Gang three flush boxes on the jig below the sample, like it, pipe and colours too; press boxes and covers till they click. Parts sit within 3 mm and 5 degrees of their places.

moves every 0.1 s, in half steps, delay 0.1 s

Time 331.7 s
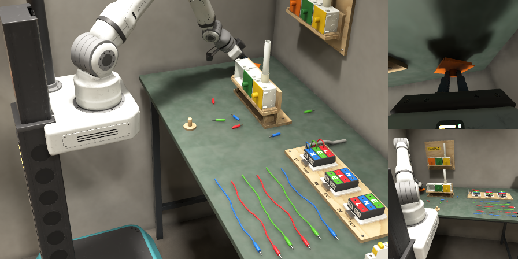C532 R554740753568570520486486598016e478619701

R432464456552562515500
R431464454553564514500
R431464454555564513500
R431464454556564510500
R432464451556564510500
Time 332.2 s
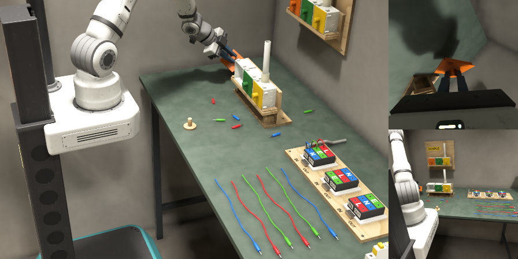C532 R535729741570570515542442570016e466605696

R435466449557562507500
R442472441557562507500
R451478433556564506500
R470484430555566504500
R492490431554566502500
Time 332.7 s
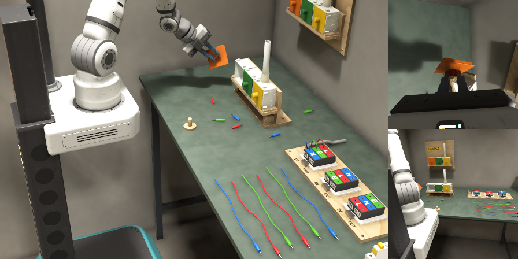C532 R520721725574567508567426498016e456596689

R517492436552566499500
R535492439550566495500
R541492445548560492500
R537494452544554492500
R527496467531538494500
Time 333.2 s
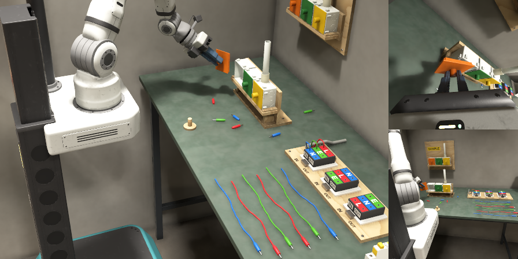C532 R526719708578563494542442430016e460595685

R517498481518522495500
R507498492510510497500
R503498496503504498500
hold
hold
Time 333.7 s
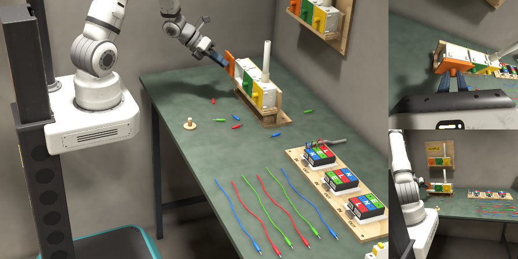C532 R529718704578561490528450418016e462595684

hold
R503508498
R508518493
R517530489498502501500
R523536483
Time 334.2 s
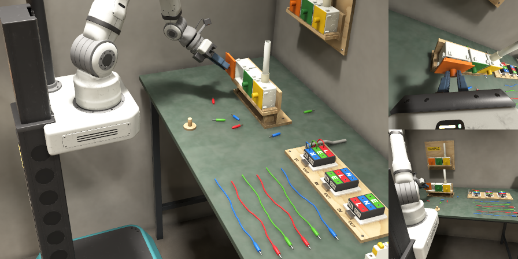C532 R531722703578561489528450418016e465598686

R519532485498502501500
R513522490
R512508498
R515502503
R517498506
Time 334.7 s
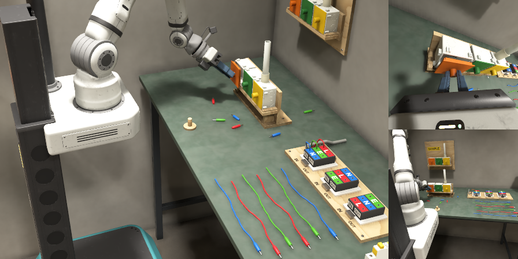C532 R536727701578562488527449418016e470602688

R515498506
R508498502
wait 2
R502498499
hold
R507498501
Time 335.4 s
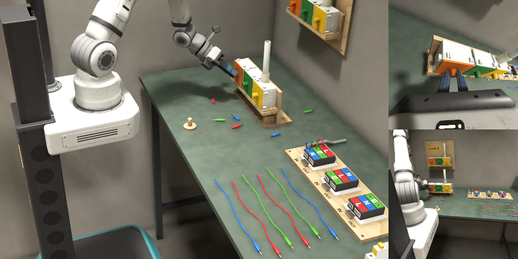C532 R538727702578562488528449418016e471603688

R514500504
R517500506
R522498506
R516498505
R511498503
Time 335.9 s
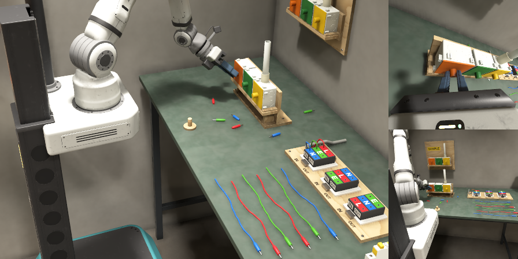C532 R538728702577563488528449418016e472603687

R503498501
R496498497
hold
R495498498
hold
hold
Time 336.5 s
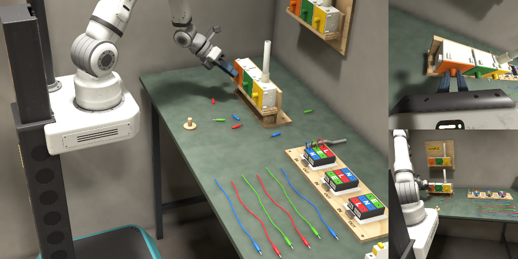C532 R538728702577562488528449418016e471602688

R495498498499500498515
hold
hold
hold
R499500498
hold
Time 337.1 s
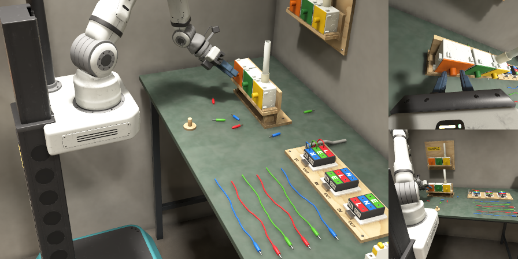C532 R537727702578562488528449419031e471603688

R496500497
R486498496
R472496491
R453494485
R442476482500500500507
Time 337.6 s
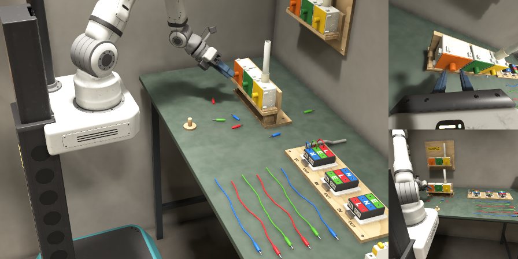C532 R531727700578562488528449419031e468601688

R440446478
R447422479500502500507
R456414483
R469428490500500500500
R483452494
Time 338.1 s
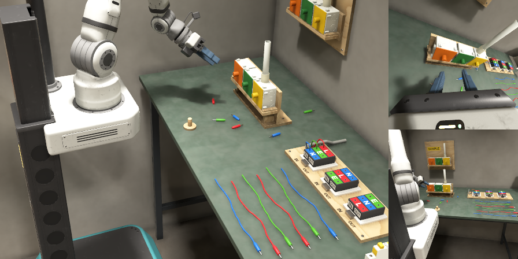C532 R518708695578561488527449418041e450586673

R492474498
hold
R500498500
hold
hold
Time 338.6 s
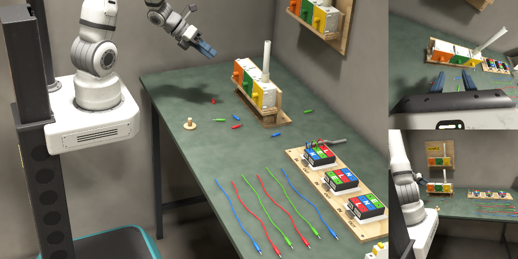C532 R517705695578561488527449418041e447585670

hold
hold
hold
hold
hold
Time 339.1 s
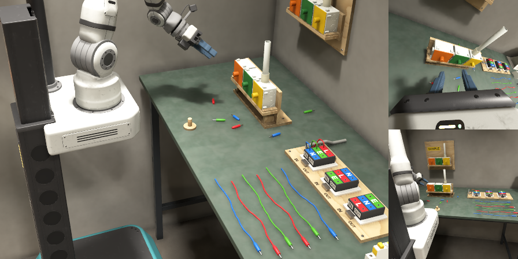C532 R517705695578561488527449418041e447585670

hold
hold
hold
hold
hold
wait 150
done
